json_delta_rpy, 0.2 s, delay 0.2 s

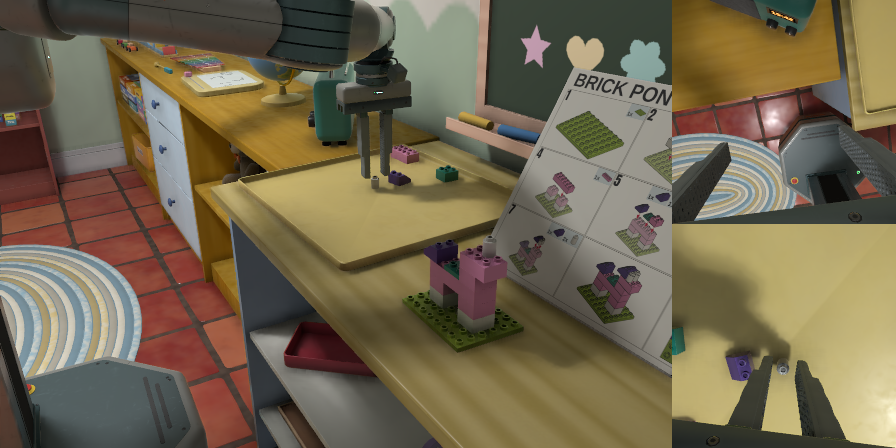R 653 -207 43, 0 0 -100, -99 12 0, 27. L 489 184 317, 0 0 -100, 0 -100 0, 128. Base. Camera 133 -1222 442, 36 84 -41, 91 -41 -5

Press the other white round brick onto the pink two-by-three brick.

{"right": {"position": {"x": -0.2, "y": 0.4, "z": -1.2}}}
